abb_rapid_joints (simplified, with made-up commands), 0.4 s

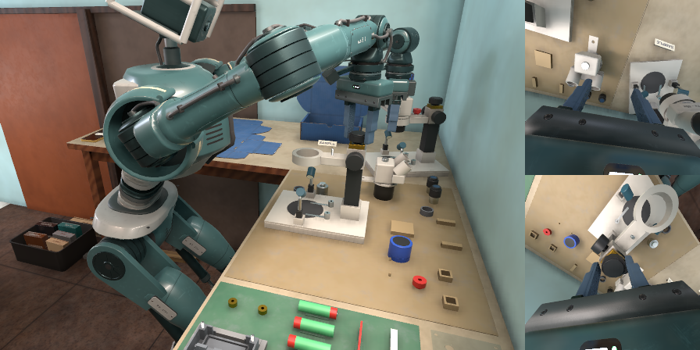R joints 121 24 -101 88 118 -93 19, 456 -80 223, 0 0 -100, -69 73 0, 45. L joints 116 16 -113 58 119 -91 28, 574 130 192, 0 0 -100, 16 99 0, 71. Torso joints 264. Base. Camera 325 -852 472, -9 91 -41, 100 10 -1
T_ROB_R: MoveAbsJ [120.9,24.0,-100.7,88.3,117.8,-93.5,19.2], v10, fine, tool0;
T_ROB_R: g_MoveTo 44.7;
T_ROB_L: MoveAbsJ [116.1,16.2,-112.8,58.2,119.1,-91.4,27.9], v10, fine, tool0;
T_ROB_L: g_MoveTo 70.8;
Set_torso [263.9];
Set_base [0.0,0.0,0.0];

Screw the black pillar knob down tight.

T_ROB_R: MoveAbsJ [115.8,24.4,-93.5,88.1,113.1,-98.3,-33.1], v80, fine, tool0;
T_ROB_L: MoveAbsJ [116.1,16.1,-112.8,58.0,119.1,-91.5,27.8], v10, fine, tool0;
Set_torso [262.8];
Set_base [0.2,0.1,0.0];
